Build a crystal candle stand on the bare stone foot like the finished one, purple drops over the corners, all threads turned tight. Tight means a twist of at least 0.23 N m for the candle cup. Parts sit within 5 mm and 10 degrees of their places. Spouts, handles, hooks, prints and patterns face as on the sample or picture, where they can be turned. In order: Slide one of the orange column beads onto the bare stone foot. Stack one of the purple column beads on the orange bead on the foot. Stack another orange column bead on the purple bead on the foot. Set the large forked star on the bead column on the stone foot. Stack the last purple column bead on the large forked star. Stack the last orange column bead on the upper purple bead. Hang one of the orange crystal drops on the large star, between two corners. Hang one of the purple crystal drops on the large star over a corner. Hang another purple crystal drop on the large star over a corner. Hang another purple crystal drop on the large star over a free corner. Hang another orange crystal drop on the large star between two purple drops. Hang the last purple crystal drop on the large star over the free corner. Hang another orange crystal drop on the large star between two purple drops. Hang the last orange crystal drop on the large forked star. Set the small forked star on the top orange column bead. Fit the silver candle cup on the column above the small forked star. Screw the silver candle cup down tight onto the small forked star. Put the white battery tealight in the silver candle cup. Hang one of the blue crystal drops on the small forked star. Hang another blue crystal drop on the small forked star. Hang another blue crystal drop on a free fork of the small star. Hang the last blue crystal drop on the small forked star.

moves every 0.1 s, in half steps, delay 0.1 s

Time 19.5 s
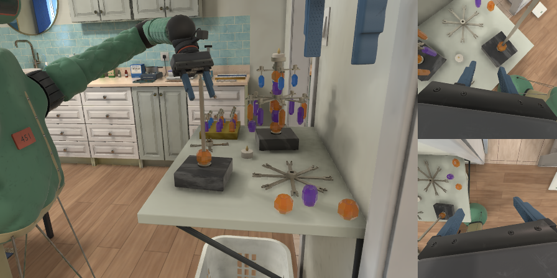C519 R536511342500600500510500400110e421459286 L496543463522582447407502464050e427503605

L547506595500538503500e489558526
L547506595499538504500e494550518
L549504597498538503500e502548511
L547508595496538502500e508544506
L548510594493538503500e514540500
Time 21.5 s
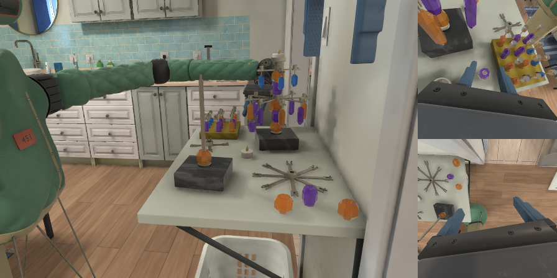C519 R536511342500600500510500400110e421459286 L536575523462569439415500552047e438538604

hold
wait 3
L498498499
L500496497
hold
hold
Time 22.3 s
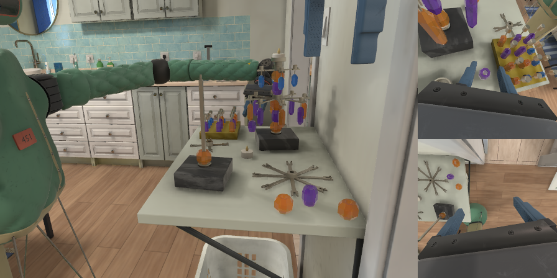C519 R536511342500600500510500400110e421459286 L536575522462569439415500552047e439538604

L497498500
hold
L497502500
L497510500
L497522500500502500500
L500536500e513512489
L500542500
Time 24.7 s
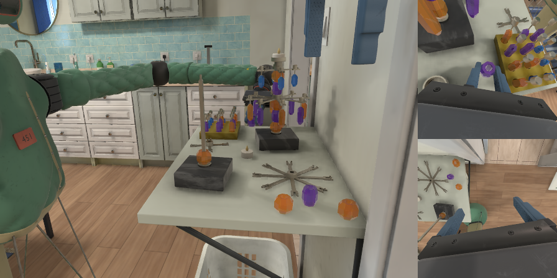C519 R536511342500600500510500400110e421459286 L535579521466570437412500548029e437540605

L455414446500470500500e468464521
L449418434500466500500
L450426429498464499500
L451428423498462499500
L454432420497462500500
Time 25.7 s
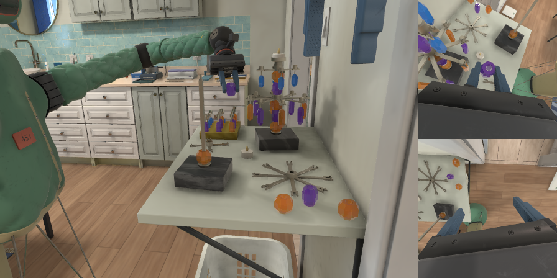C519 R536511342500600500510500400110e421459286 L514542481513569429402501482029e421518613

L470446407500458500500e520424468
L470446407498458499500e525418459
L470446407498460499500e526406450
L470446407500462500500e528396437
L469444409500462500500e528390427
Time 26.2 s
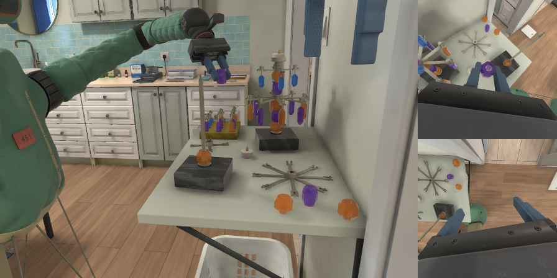C519 R536511342500600500510500400110e421459286 L507530460536569437413501451029e424500606

L468446408500464500500e528392419
L466448410500466500500e527394411
L465460408500468500500e528400402
L464470410498470499500e528410399
L466486424498478499500e527434414
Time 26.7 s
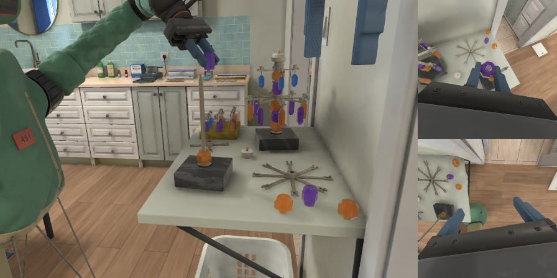C519 R536511342500600500510500400110e421459286 L499518436553570451431501428029e429471584

L474498444500484500500e523458433
L483500468e520480455
L490500486499496502500e515494476
L495498497
hold
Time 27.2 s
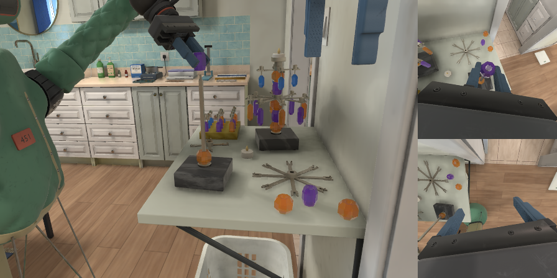C519 R536511342500600500510500400110e421459287 L495518425557569456439501421029e433459570

L496498499
hold
hold
hold
hold
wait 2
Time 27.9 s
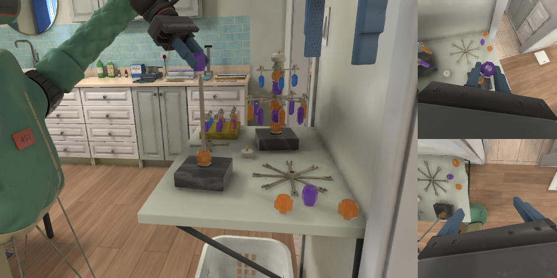C519 R536511342500600500510500400110e421459286 L495518425557570456439501421029e433459569

L498498503
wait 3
L499504502500498500500
L502510501
L502518501
L499520502
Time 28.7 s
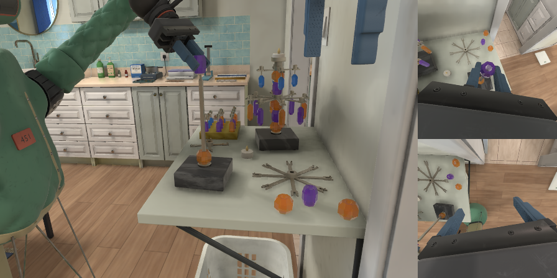C519 R536511342500600500510500400110e421459286 L495521425557570457439501421029e434460569

L498522503
L496524502
L496532502e519510491
L497542500
L497560500
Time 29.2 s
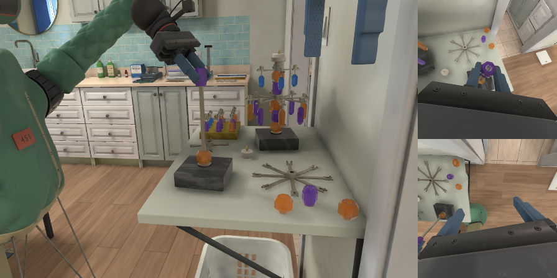C519 R536511342500600500510500400110e421459286 L495528425557570457439501420029e436461569

L499576502e541536490
L498580503e541538487
L496582502e545542488
L496582502e548548488
L496580502e548552488
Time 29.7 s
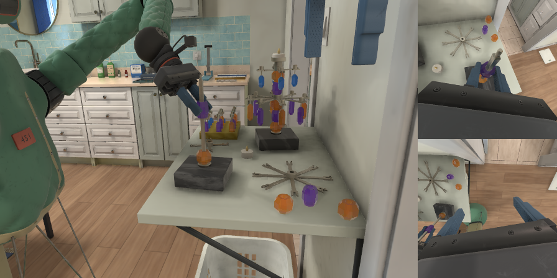C519 R536511342500600500510500400110e421458286 L495549425557570457439501421029e446470566

L498576503e544554490
L499566502e541552490
L499548502e531540491
L496534502e523530492
L496518502
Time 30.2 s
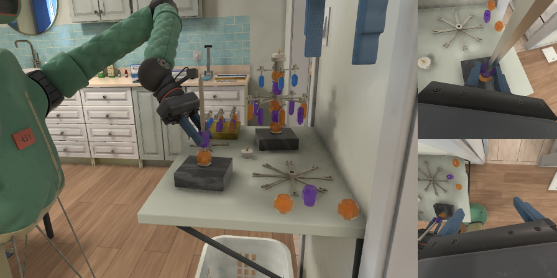C519 R536511342500600500510500400110e421459286 L495564425557570457439501420029e453479565

L497508500501500498514
hold
hold
L499498502
hold
hold
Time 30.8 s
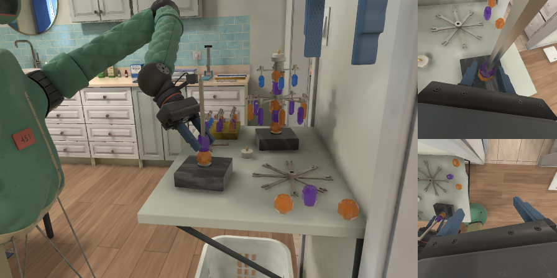C519 R536511342500600500510500400110e421459286 L495567425558570457439501420043e455481565

hold
L490488507
L480476515
L463456528500504500500e463478535
L449442540499506502500e441468549
L448440552499508502500e429470558
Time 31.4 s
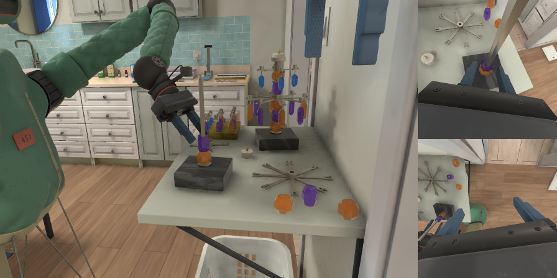C519 R536511342500600500510500400110e421459286 L489559430557570456438501422043e447477571

L456452557502508501503e432484564
L479484564502508501500e446512569
L503520568502510501500e461538568
L533540568502512501500e473552562
L555546561502512501500e484552550
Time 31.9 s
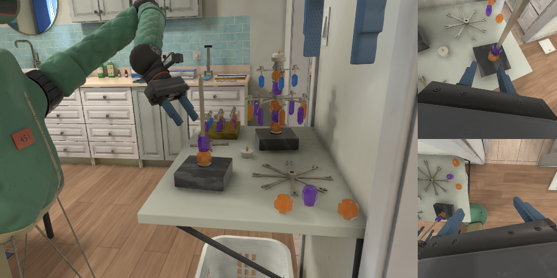C519 R536511342500600500510500400110e421459286 L485557444553570452432501427046e434477585

L578538539499512502500e505538521
L598526514499514502500e527518490
L606518485500514500500e551504460
L604518464500514500503e566504442
L596516445500512500500e576506429
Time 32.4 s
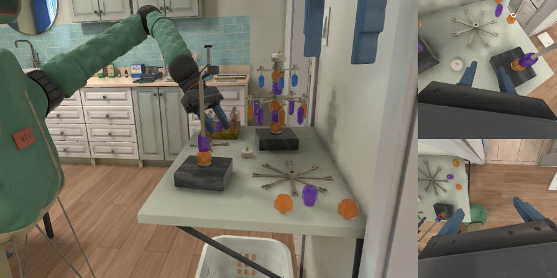C519 R536511342500600500510500400110e421459286 L511566447545571446423500436046e439484586

L588514435500512500500e579512421
L577514420500514497500e583516415
L566514412500514497500e583522412
L551512401498512499500e580526409
L538512395498512499500e575532409
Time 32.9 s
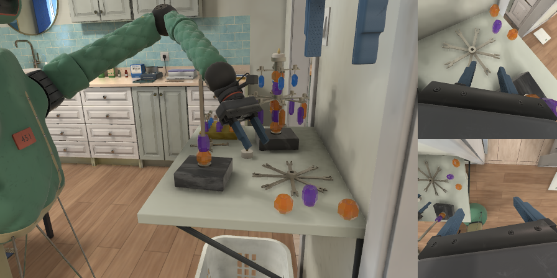C519 R536511342500600500510500400110e421459286 L531571426538571441416500446049e458487565

L524510387498512499503e570530405
L515508386498512499500e564530403
L505508383498510499500
L499508391497508498500
L496504406497506498500
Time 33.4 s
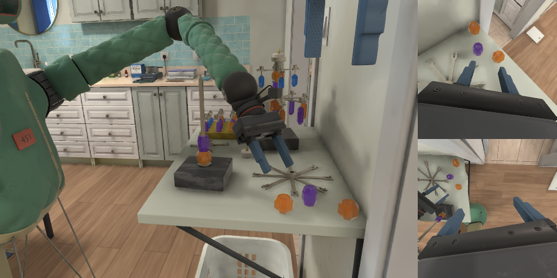C519 R536511342500600500510500400110e421459286 L535574396533570437411500454052e472491542

L496504426498504499500e532522432
L498498454498504499500e521516454
L496498478e516520474
L499496494
L497498498
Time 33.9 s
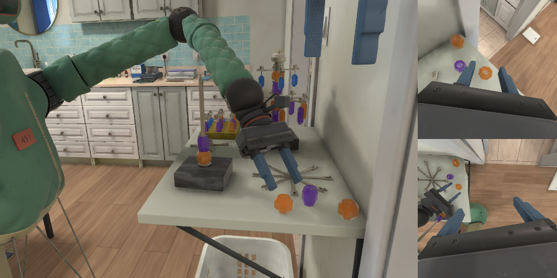C519 R536511342500600500510500400110e421458286 L535575385531569435410500457052e476492532

hold
hold
hold
hold
hold
L496506502
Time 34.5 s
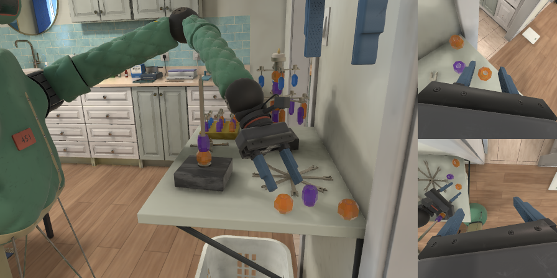C519 R536511342500600500510500400110e421459286 L535575385531569435410500457052e476492532

L497518500
L497534500
L498542499
L497542500e516528482
L497534500
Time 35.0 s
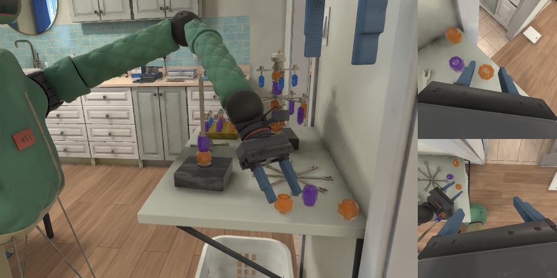C519 R536511342500600500510500400110e421459286 L535584384531569435410500457052e478496530

L496520502
L496508502
hold
L498498503
L498498503500500500480
hold
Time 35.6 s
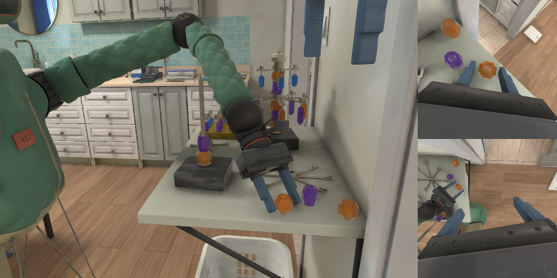C519 R536511342500600500510500400110e421459286 L535587384531569435410500457052e478497529

L497498500
hold
hold
hold
L496484502500498500500
L496468502500496500500
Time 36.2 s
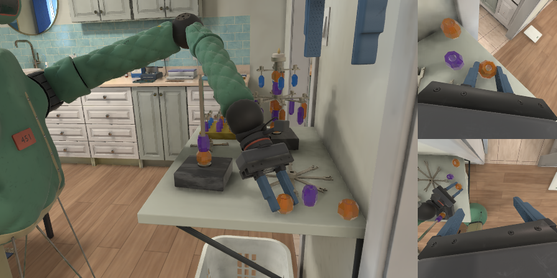C519 R536511342500600500510500400110e421459286 L535587384531569435410500457036e478497529

L499436509500494500500
L499414522500490500500e481462513
L500396542500488500500e469448529
L494398557500486500500
L481400565500484500500
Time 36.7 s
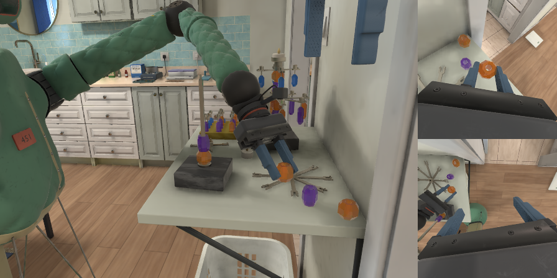C519 R536511342500600500510500400110e421458286 L535566392537569438414500449036e470484537

L465404559500482500500
L454402553501482498500e444434536
L448402552501482498500e441434534
L446402552500482500500e440440536
L446402552499482502500e439446537
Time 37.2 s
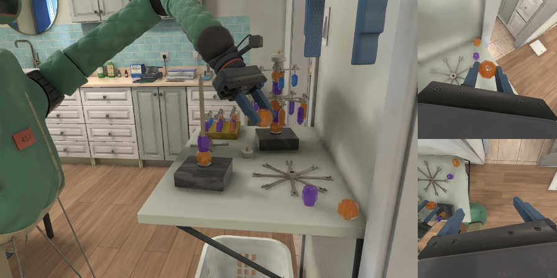C519 R536511342500600500510500400110e421459286 L525542406547569445423500436036e454465548

L447400553500482500500e436450538
L447406550500482500500e437456533
L446412545500484500500e440458529
L438428535502486501500
L427452524502486501500
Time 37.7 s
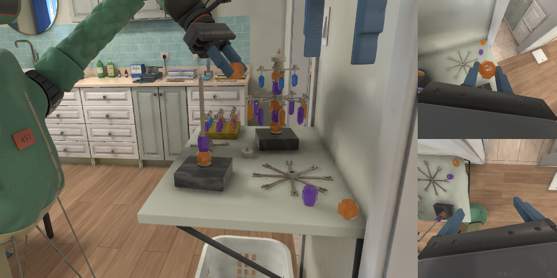C519 R536511342500600500510500400110e421458286 L511519417554569452434500425036e435452558

L422478520500488500500
L431496527500490500500e462482515
L447506536500494500500e469492522
L465506532500496500500
L482504519
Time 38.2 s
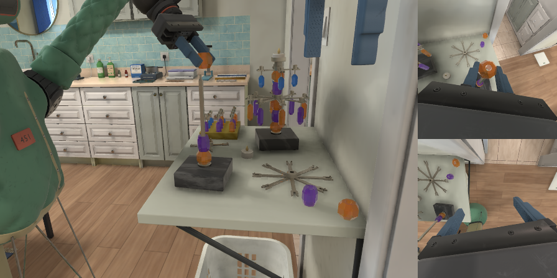C519 R536511342500600500510500400110e421459286 L496518424558569457440500420036e424447563

hold
L496500502
hold
L495496504
hold
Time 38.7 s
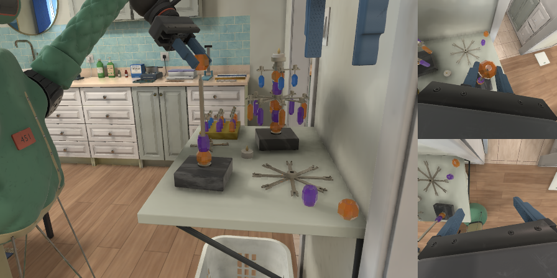C519 R536511342500600500510500400110e421459286 L495518425558569457440500420036e423447564

hold
hold
hold
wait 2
L497504500
L496512499
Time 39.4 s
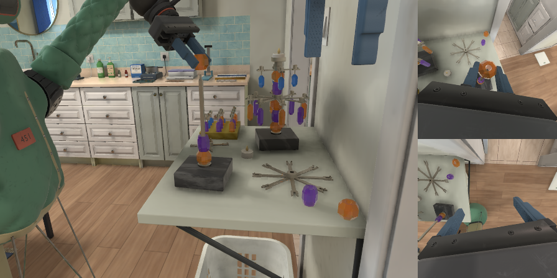C519 R536511342500600500510500400110e421459286 L495518425558569457440500420036e423447564

L497520500
L497520500
L497522500
L497524500e519508491
L496530502e520510490
